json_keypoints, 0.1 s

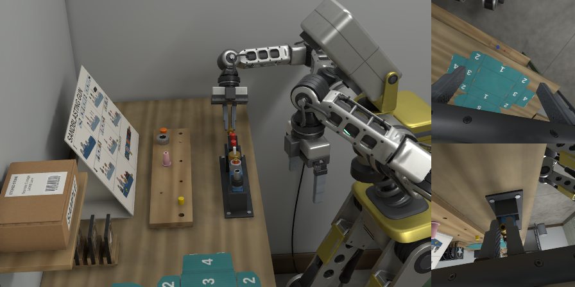R 286 -398 88, 22 63 -75, -96 26 -6, 10. L 350 270 355, 0 0 -100, 0 100 0, 110. Camera 891 1368 1244, -25 -80 -55, -95 32 -3
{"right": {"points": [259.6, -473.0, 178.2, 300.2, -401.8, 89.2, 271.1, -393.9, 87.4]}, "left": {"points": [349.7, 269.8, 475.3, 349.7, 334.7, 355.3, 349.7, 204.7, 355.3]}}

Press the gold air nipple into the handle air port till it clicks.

{"right": {"points": [256.0, -473.7, 172.8, 289.2, -395.4, 87.5, 269.5, -389.8, 87.4]}, "left": {"points": [349.8, 269.7, 474.9, 349.8, 334.7, 354.9, 349.8, 204.7, 354.9]}}
